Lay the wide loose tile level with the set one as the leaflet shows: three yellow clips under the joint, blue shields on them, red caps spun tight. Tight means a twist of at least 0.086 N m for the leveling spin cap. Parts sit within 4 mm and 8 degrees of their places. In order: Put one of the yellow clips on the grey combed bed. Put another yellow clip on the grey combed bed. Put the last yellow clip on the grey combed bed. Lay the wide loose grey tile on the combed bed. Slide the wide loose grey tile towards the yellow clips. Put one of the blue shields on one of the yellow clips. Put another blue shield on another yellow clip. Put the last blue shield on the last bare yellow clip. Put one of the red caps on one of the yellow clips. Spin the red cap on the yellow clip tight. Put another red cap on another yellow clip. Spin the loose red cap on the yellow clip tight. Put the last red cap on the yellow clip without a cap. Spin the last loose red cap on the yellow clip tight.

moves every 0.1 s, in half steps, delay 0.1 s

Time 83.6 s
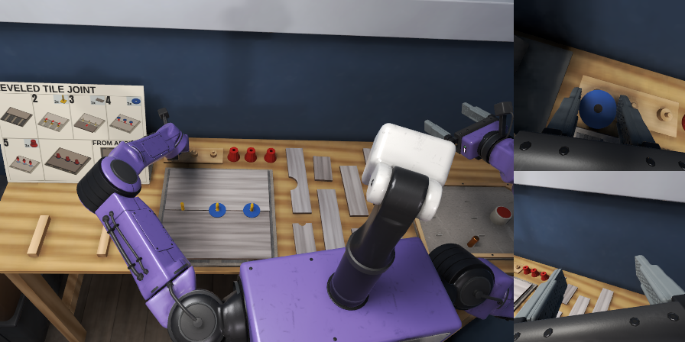C551 R622664428466529590589479540094e675707331 L452745467491579560599500514048e442659365

L533482357
L535484356
L536486354
L536484354
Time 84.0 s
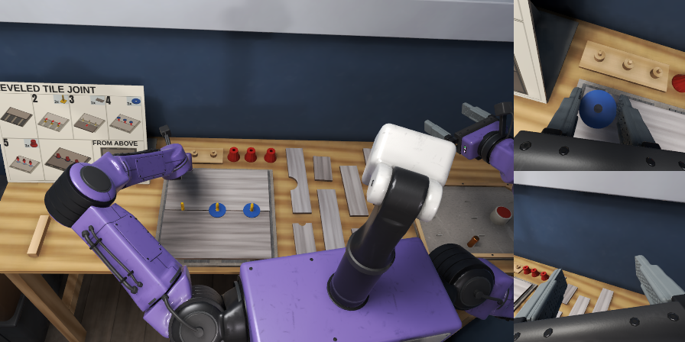C551 R622664428466529590589479540094e675707331 L456742445491579560599500514048e435648352

L535488358
L531500379
L524516405500498500500
L515520439
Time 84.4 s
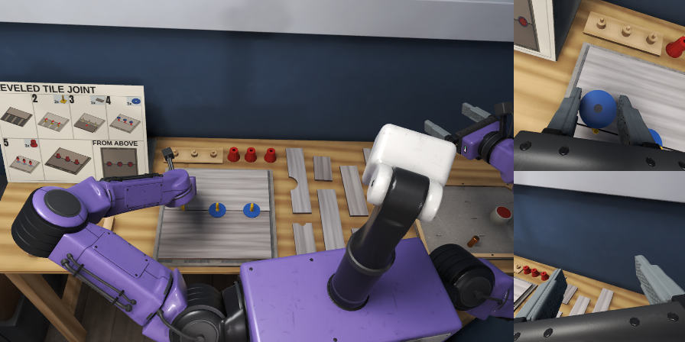C551 R622664428466529590589479540094e675707331 L461740424491579560599500514048e428646338

hold
L502508489
hold
hold
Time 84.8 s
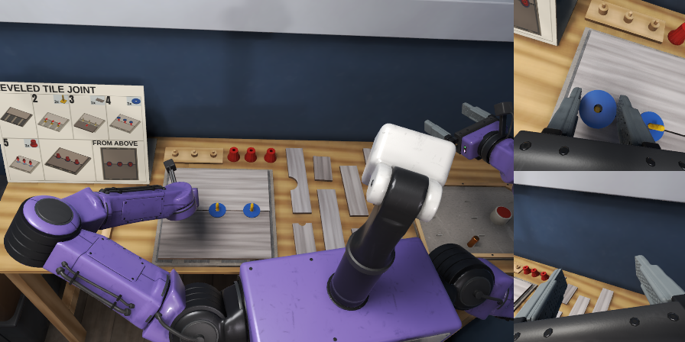C551 R622664428466529590589479540094e675707331 L462743419491579560599500515048e425648334

hold
L500510500498502499500
L500520500
L501532498
L501540498
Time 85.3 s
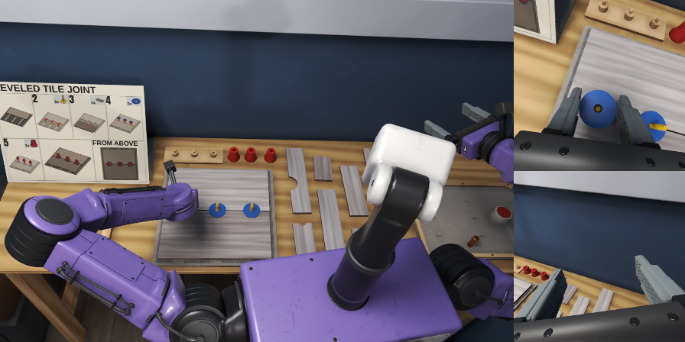C551 R622664428466529590589479540094e675707331 L462744419491580560599500515048e425648335

L500544500
L500544500
L500532500
L500518500500500500514
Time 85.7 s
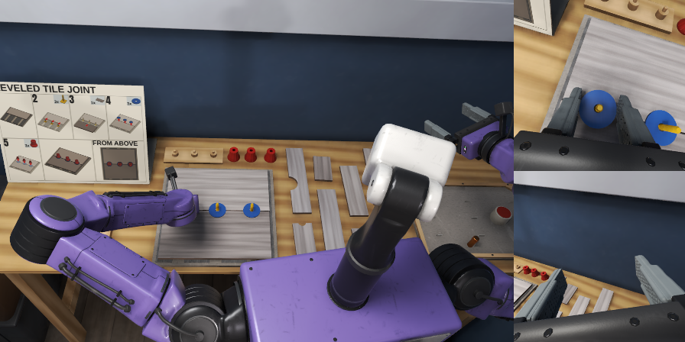C551 R622664428467529590589479540094e675707331 L463751419491580560599500515048e425652338

L498506499500500500507
hold
hold
hold
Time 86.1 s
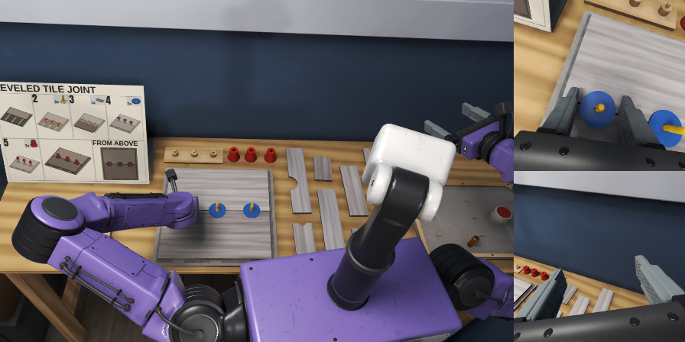C551 R622664428466529590589479540094e675707331 L462752419491580560599500515055e425654339

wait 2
L500468500
L505434504500502500500e512452476
L513408527497512503500e530428486
L527404552493522508500
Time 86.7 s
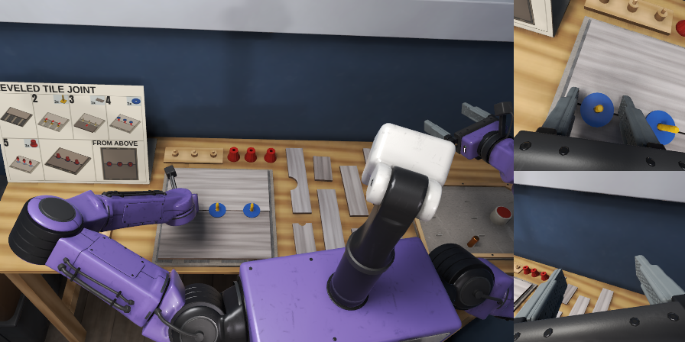C551 R622664428466529590589479540094e675707331 L463747419492580560599500514055e425652337

L536416578489532509500
L541432593488540508500
L543454597492546503500
L541474593496548499500
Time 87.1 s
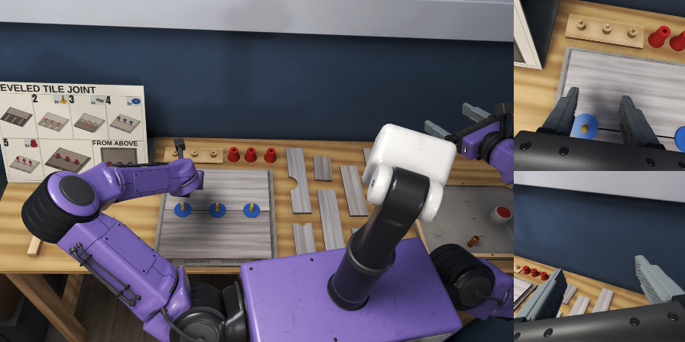C551 R622664428467529590589479540094e675707331 L468735430497583556600505497055e433639340

L539494584498550493500
L534510577501550490500
L535524573505548488500
L535534570509548487500
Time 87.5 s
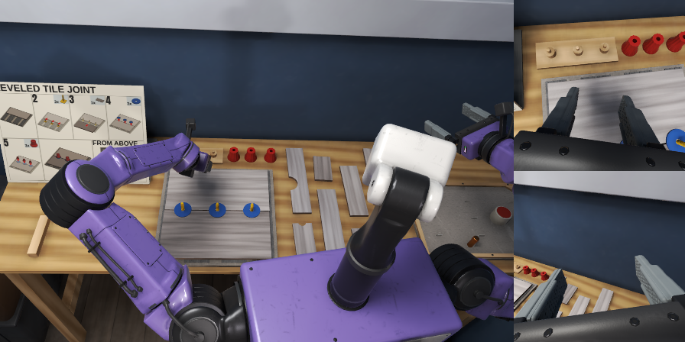C551 R622664428467529590589479540094e675707331 L474733443514584553596502471055e437642348

L541538569512546486500
L546538572512546486500
L558534579513546490500
L566534586514546493500
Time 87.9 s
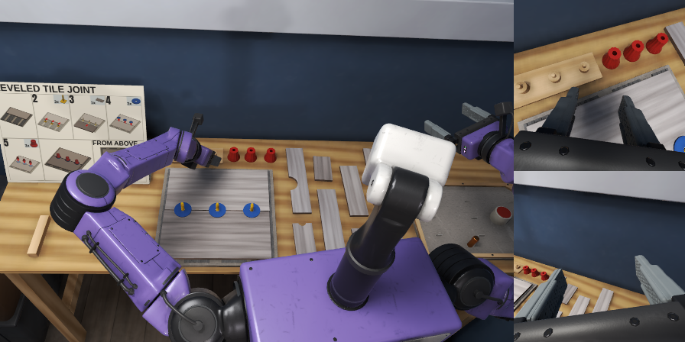C551 R622664428467529590589479540094e675707331 L481739454532580551586498449055e433657355

L570540584511538496500
L564548573508528497500
L545540549
hold
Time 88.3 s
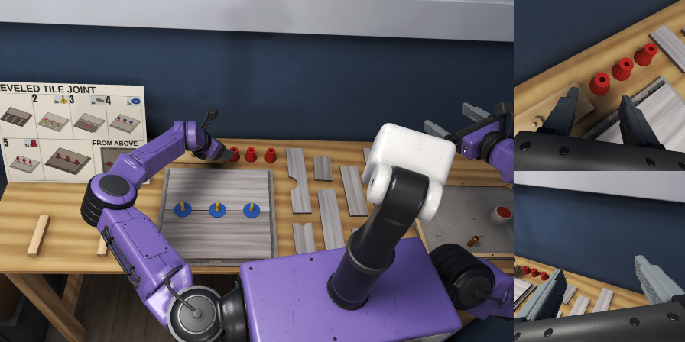C551 R622664428467529590589479540094e675707331 L491744467544576548574500432055e439672366

hold
hold
hold
hold
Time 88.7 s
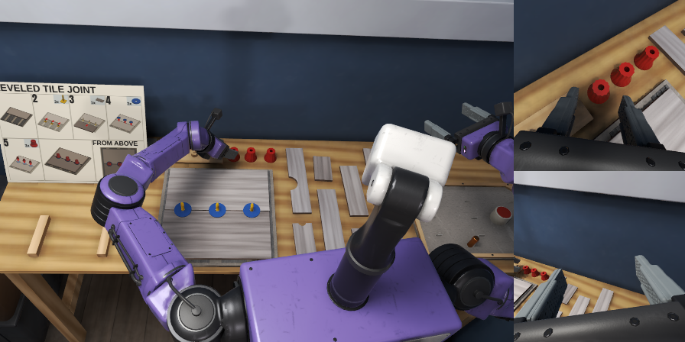C551 R622664428467529590589479540094e675707331 L493747469545575548572500431055e442676368

L509516508500500500497
L517528514500500500487
L526540522
L526542525
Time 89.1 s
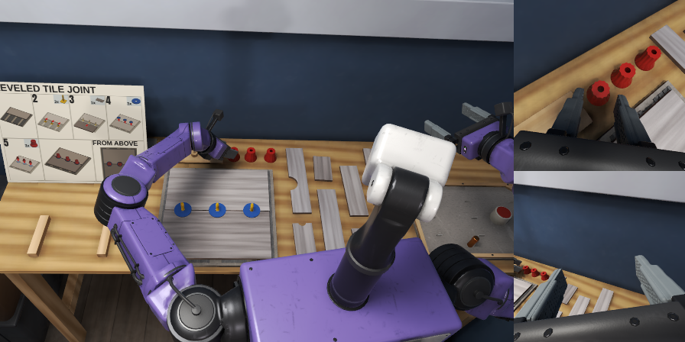C551 R622664428467529590589479540094e675707331 L495749470545575548572500431042e443677369

L524540524
L518530518
L511520512
L506510505
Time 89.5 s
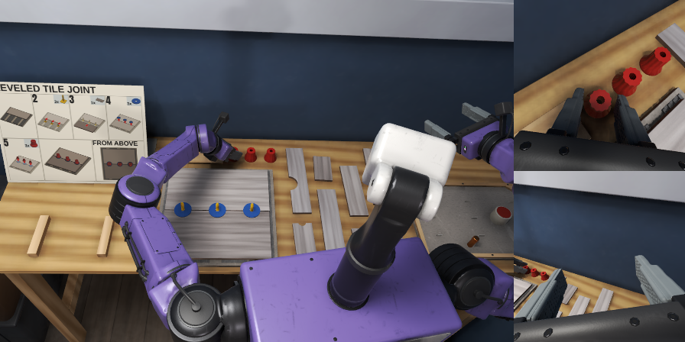C551 R622664428467529590589479540094e675707331 L498755474545575547572500431042e448682373

hold
L502500501500500500479
hold
hold
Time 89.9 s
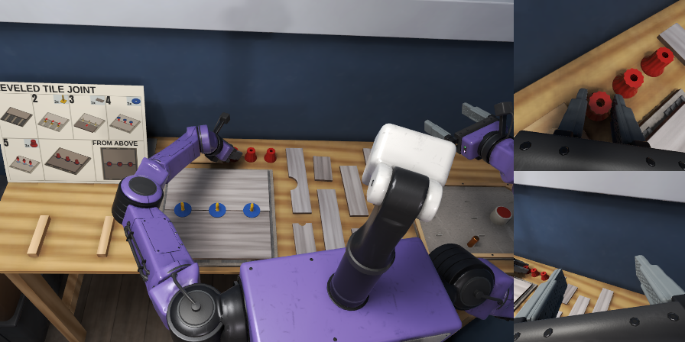C551 R622664428467529590589479540094e675707331 L499756474545575548573500431028e450683374

hold
hold
L501500498500500500493
L501500498500500500504
hold
L498500499
hold
hold
L500500500
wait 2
L498468499
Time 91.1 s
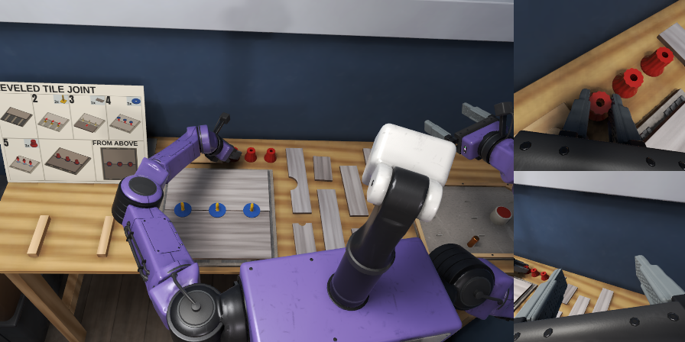C551 R622664428467529590589479540094e675707331 L499756474545575548573500431027e450683374

L495436493500498500500
L479408472502492501500
L463404442500484500500e439396448
L447412415500476500500e428386427
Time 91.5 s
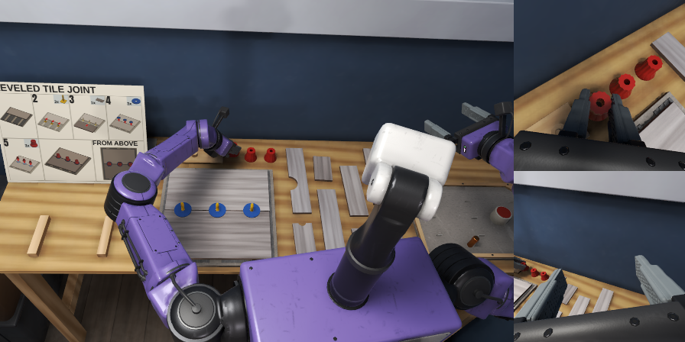C551 R622664428466529590589479540094e675707331 L498747472544575549574500433027e447678372

L437426396498472499500e431380412
L432440386498468499500e439388402
L429452381498468499500e454388397
L428464378498466499500e468392396
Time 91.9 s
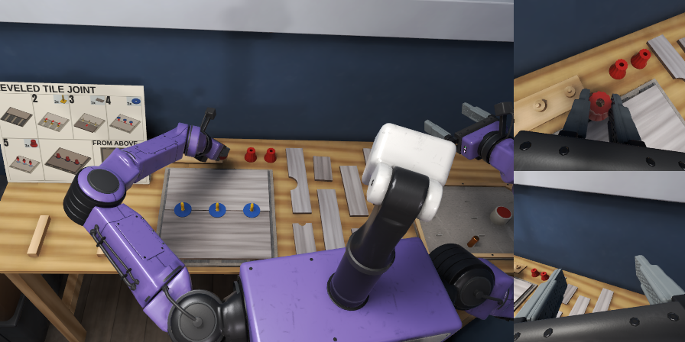C551 R622664428466529590589479540094e675707331 L488735457536575555583501444027e436660360

L427474374498466499500e485394398
L425488372497464500500e494406400
L422500372497464500500
L422514372497464500500
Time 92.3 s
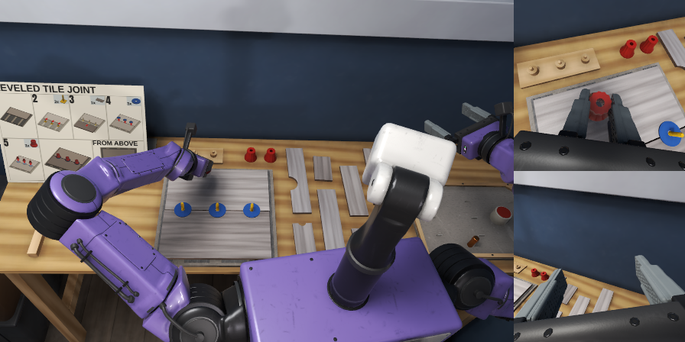C551 R622664428466529590589479540094e675707331 L476731439526575561592501460027e432644344

L427526379498466499500
L443540404498472499500
L459548431500480500500
L479540460
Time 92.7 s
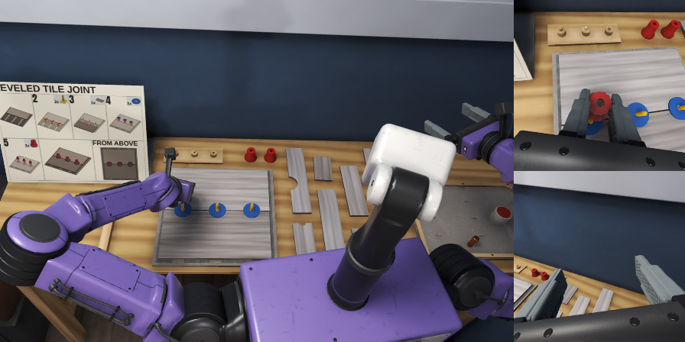C551 R622663428466529590589479540094e675707331 L465735421516575564597500476027e424646326

hold
hold
hold
L498502499
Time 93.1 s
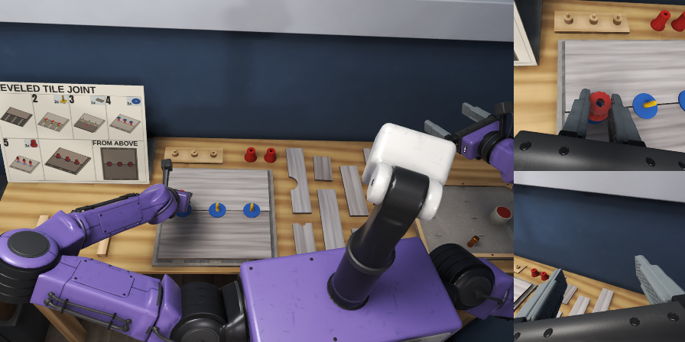C551 R622664428466529590589479540094e675707331 L463739417513575564598500480027e420652321

hold
hold
L500504500
L498508499501498498500
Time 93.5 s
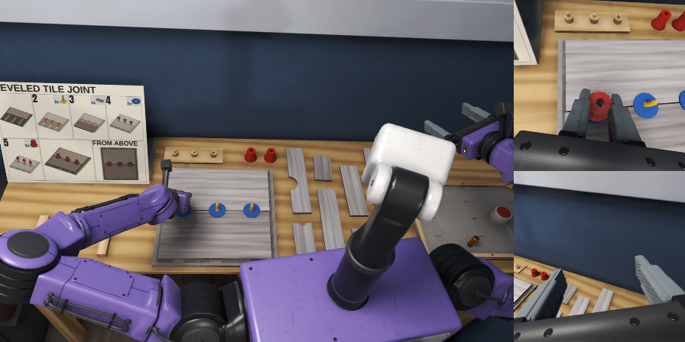C551 R622664428467529590589479540094e675707331 L463739417513575564598500480027e420652321

L498514499
L498516499
L498516499
L500516500
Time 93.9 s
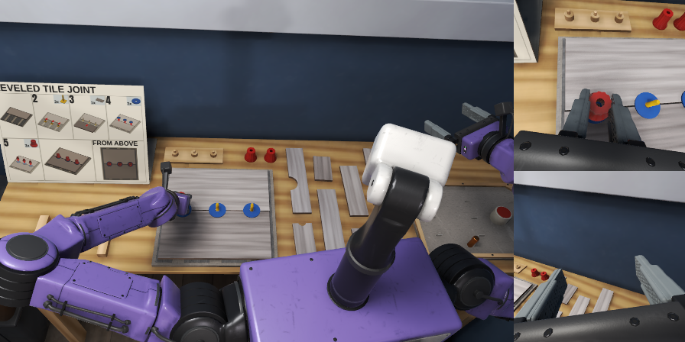C551 R622664428466529590589479540094e675707331 L463741417513575565598500480027e419654321

L500516500
L500516500
L500516500
L498516499
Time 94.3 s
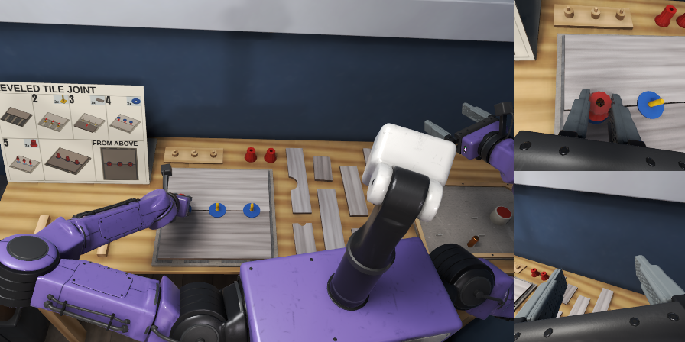C551 R622664428466529590589479540094e675707331 L463744417513575565598500481027e419657322

L500516500
L500516500
L500516500
L500516500
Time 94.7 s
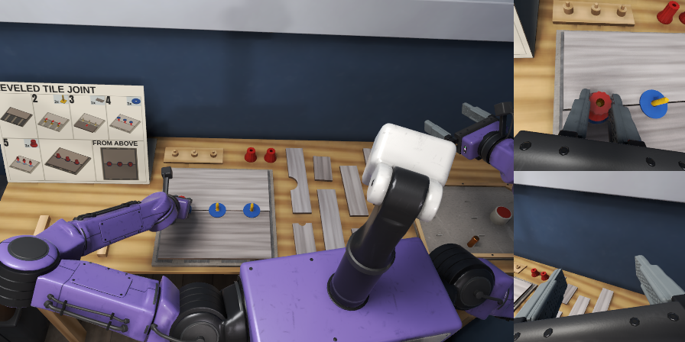C551 R622664428467529590589479540094e675707331 L463746417513575565598500480027e418659322

L500512500
L500500500
hold
hold
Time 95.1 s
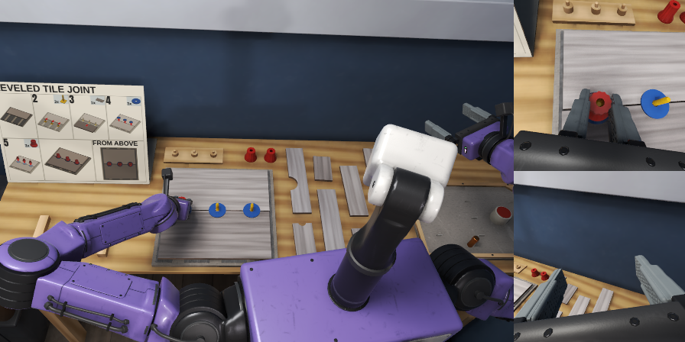C551 R622664428466529590589479540094e675707331 L463747417513575565598500481027e418660322

hold
hold
hold
L498500499498500499515
L498500499498500499510
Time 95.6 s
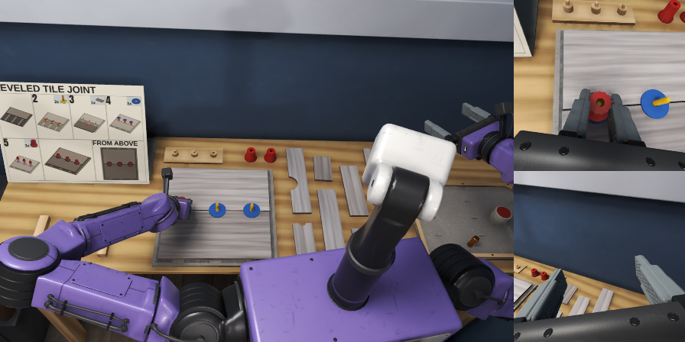C551 R622664428467529590589479540094e675707331 L463747417513575565598500481027e418659323

hold
hold
L500500500497500500500
L500502500487498502500
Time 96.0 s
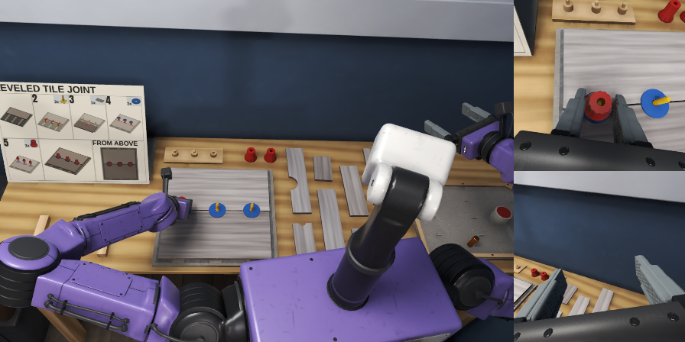C551 R622664428467529590589479540094e675707331 L463747417514575564598499481037e418659322

L500504500476494503500
L498506499465490504500
L498506499456488505500
L498504499454488505500
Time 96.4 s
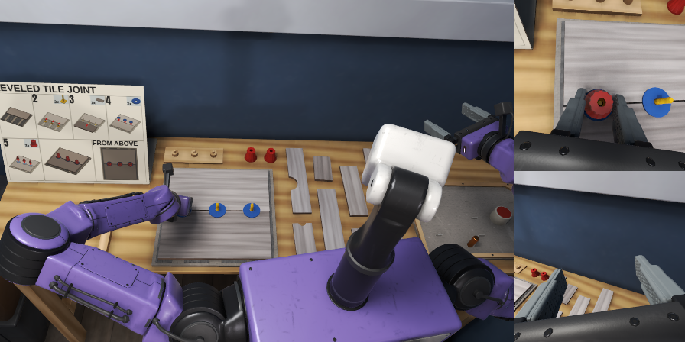C551 R622664428467529590589479540094e675707331 L463747417510583555599498484037e422652329

L498504499454488505500
L501502498454486505500
L503502497452486504500
L502504494452486504500
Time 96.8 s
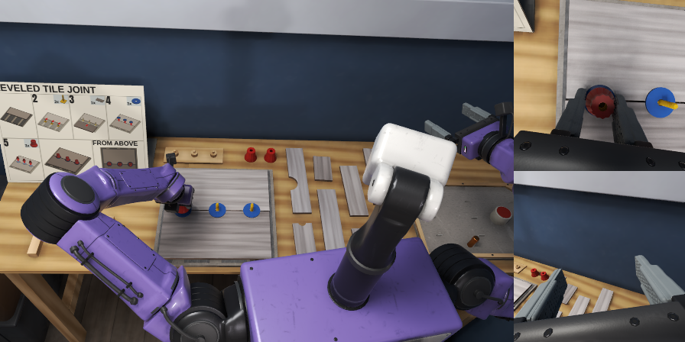C551 R622664428467529590589479540094e675707331 L462748417504594534600499491037e433640341

L504502493451488502500
L504502493453488502500
L504500495459482502500
L503500497470448498500
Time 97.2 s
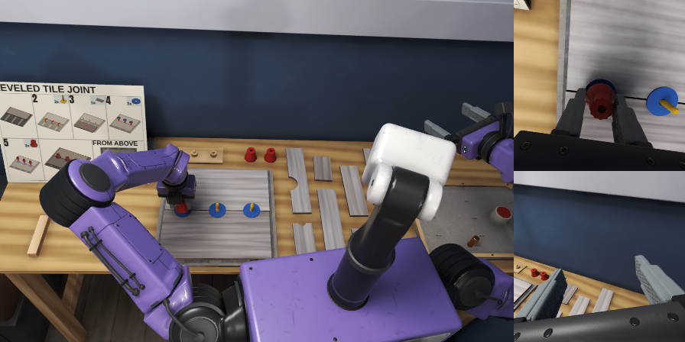C551 R622664428467529590589479540094e675707331 L462748416501600509600499498037e437642348

L501500498483410498500e527494526
L501500498493376499500
L500498500497360500500
L500498500500354500500e526478507
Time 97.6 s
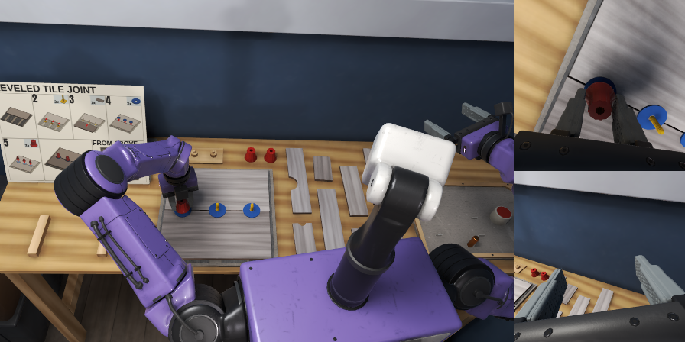C551 R622664428467529590589479540094e675707331 L463749416501600500590500543037e441642354

L500500500500354500500
L500500500500354500500
L500500500500354500500
L500500500499352502500e538476511
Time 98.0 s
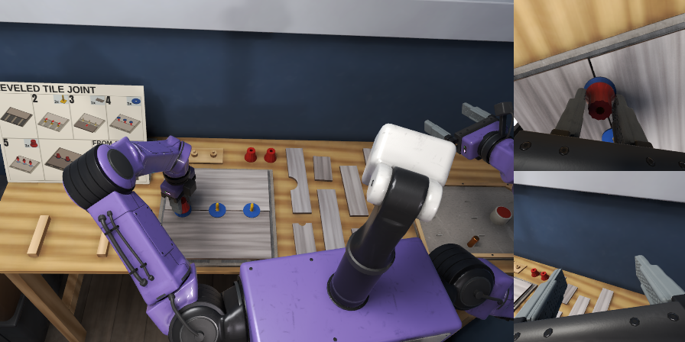C551 R622664428467529590589479540094e675707331 L463748416501600500535499594037e445639355

L498500499499352502500
L500500500499352502500
L499498502500354500500
L500500500500354500500e548478515
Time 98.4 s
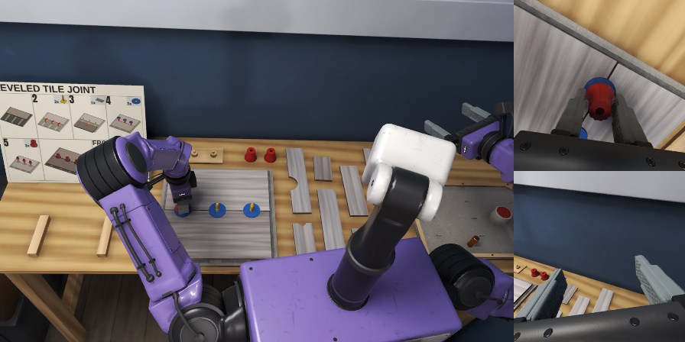C551 R622664428467529590589479540094e675707331 L463748416500600500458500591037e451635356

L498500499500360500487
L498500499500398500500
L500498500500450500500
L500500500500524500497
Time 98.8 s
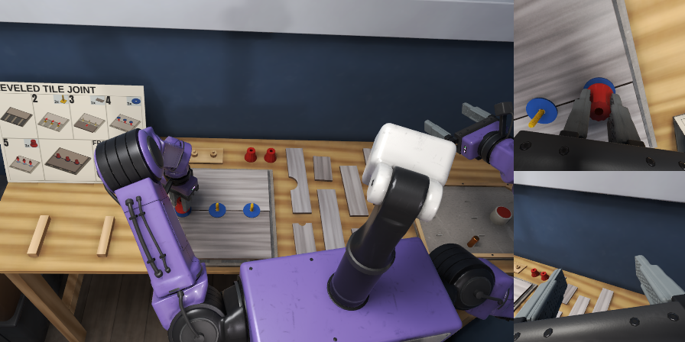C551 R622664428467529590589479540094e675707331 L463748416500600501410500544026e458632359

L500500500500584500500
L500500500500624500500
L500500500500644500500
L500500500500650500500e456522486
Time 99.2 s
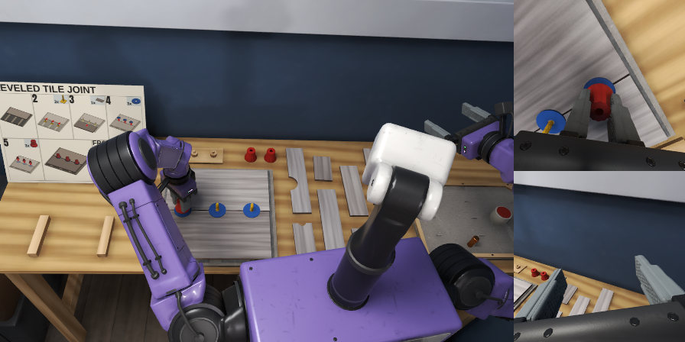C551 R622664428466529590589479540094e675707331 L463748416500600500434500575026e455633358

L500500500501652498500
L500500500501654498500
L500500500501654498500
L501500498500654500500e468522491
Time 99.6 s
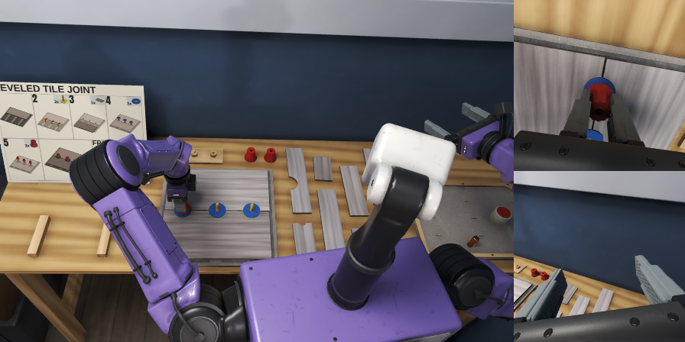C551 R622664428466529590589479540094e675707331 L463749416500600500509500600026e448637356

L500500497500652500500
L500500497500652500500
L500500497500652500500e477518493
L500500497500654500500
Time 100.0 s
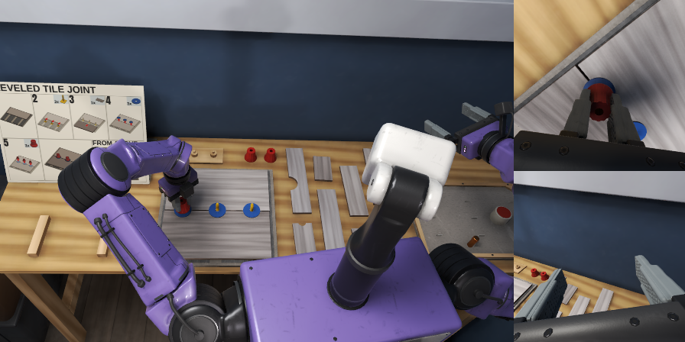C551 R622664428466529590589479540094e675707331 L463749416500600500578500562026e443640354

L500500497498654499500
L500500497498654499500
L500500497498654499500e485516495
L498500499500654500500
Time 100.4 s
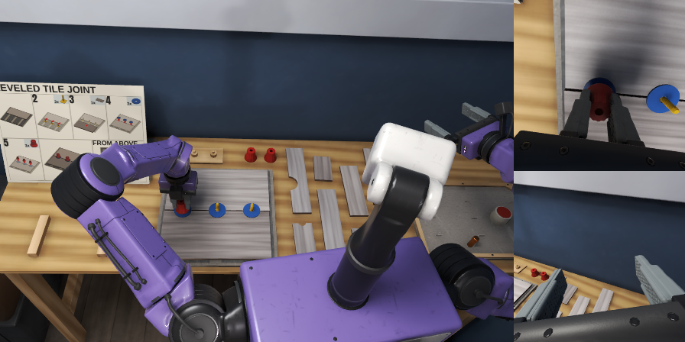C551 R622664428466529590589479540094e675707331 L463749416500600500599500485026e439643353

L498500499500654500500
L498500499500652500500
L498500499500652500500
L498500499500652500500e491508498
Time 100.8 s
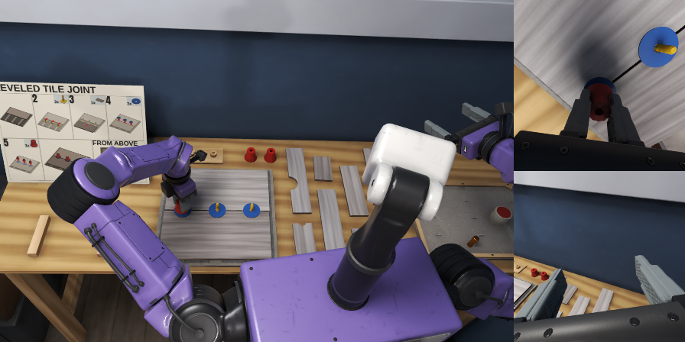C551 R622664428466529590589479540094e675707331 L463749416500600500557500418026e437645352

L498500499500654500500
L498500499500654500500
L497500500500654500500
L497500500500654500500
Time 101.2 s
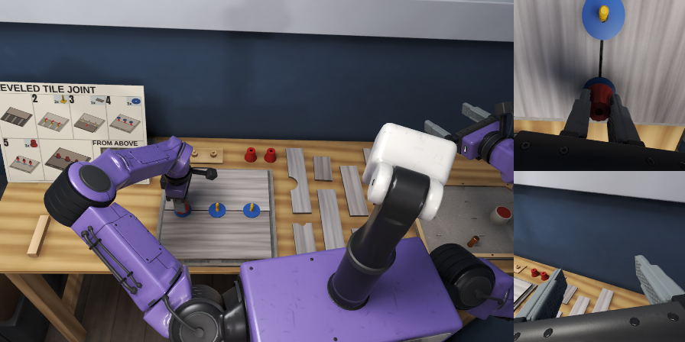C551 R622664428466529590589479540094e675707331 L463749416500600500480500402026e436647352

L497500500500654500500
L499500502502654501500e498504499
L499500502502646501500
L499500502502608501500
